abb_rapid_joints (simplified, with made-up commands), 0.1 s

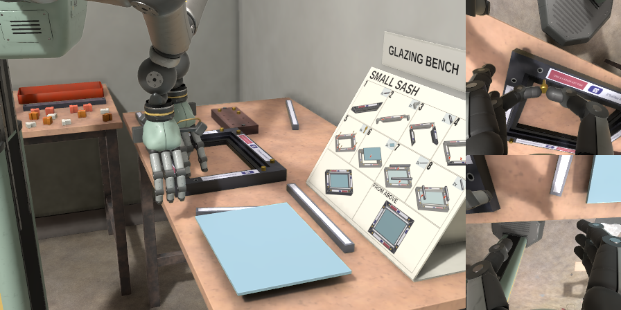R joints 92 47 -125 137 -65 -23 -110, 309 -217 79, 0 0 -100, 25 -97 0, 99, tips 0 -59 145, 23 58 147, 0 58 147, -23 58 147. L joints 85 -1 -111 107 -72 -11 139, 338 -51 71, 1 1 -100, -52 85 1, 5, tips 0 13 129, 23 -78 145, 0 -10 131, -23 -79 145. Torso joints 802. Base. Camera 365 -1301 548, 8 93 -35, 100 -9 -1
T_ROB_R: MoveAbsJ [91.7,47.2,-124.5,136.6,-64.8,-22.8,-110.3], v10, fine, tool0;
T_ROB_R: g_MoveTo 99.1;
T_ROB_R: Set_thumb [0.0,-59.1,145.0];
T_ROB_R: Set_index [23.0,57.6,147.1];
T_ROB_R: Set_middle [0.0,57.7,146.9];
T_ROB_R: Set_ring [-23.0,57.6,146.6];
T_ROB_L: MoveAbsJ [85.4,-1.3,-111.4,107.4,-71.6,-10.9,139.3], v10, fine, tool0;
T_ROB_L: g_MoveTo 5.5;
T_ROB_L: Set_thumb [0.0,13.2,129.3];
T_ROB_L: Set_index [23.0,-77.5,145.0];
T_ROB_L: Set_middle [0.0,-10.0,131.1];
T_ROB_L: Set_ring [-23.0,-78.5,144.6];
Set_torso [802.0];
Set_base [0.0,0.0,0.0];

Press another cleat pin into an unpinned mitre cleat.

T_ROB_R: MoveAbsJ [91.7,47.1,-124.5,136.6,-64.8,-22.8,-110.2], v10, fine, tool0;
T_ROB_R: g_MoveTo 99.7;
T_ROB_R: Set_thumb [0.0,-59.5,145.0];
T_ROB_R: Set_index [23.0,58.0,147.0];
T_ROB_R: Set_middle [0.0,58.3,146.8];
T_ROB_R: Set_ring [-23.0,57.7,146.5];
T_ROB_L: MoveAbsJ [84.9,-3.1,-110.9,106.4,-71.8,-10.9,139.7], v150, fine, tool0;
T_ROB_L: g_MoveTo 0.0;
T_ROB_L: Set_thumb [0.0,5.1,124.1];
T_ROB_L: Set_index [23.0,-77.6,144.9];
T_ROB_L: Set_middle [0.0,2.8,123.7];
T_ROB_L: Set_ring [-23.0,-78.2,144.7];
Set_base [0.2,-0.1,0.0];
